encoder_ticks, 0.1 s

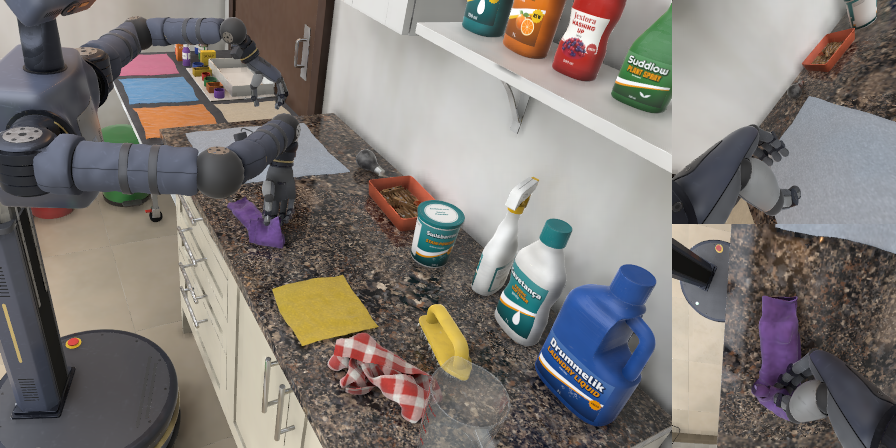R joints 91 7 -97 74 88 -104 -14, 508 -78 767, -14 -83 -53, 9 53 -85, 0, tips 16 41 123, 23 56 126, 5 54 126, -13 47 122, -28 49 109. L joints 93 81 -80 110 79 -68 26, 517 397 866, 0 0 -100, -100 8 0, 45, tips 15 -17 124, 21 -76 125, 4 -77 125, -13 -77 122, -28 -78 109. Torso joints 674. Base. Camera 434 -1147 1509, 18 81 -56, 98 -13 12
3087,2132,942,2893,3051,868,1891,0,16,41,123,23,56,126,5,54,126,-13,47,122,-28,49,109,3108,2972,1136,3294,2950,1269,2340,45,15,-17,124,21,-76,125,4,-77,125,-13,-77,122,-28,-78,109,674,0,0,2048

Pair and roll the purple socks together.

3081,2120,938,2886,3043,875,1876,0,19,71,107,20,35,116,5,43,120,-13,47,122,-28,49,109,3107,2972,1136,3294,2950,1269,2339,44,15,-17,124,21,-77,125,4,-77,125,-13,-77,121,-28,-78,109,674,0,0,2048
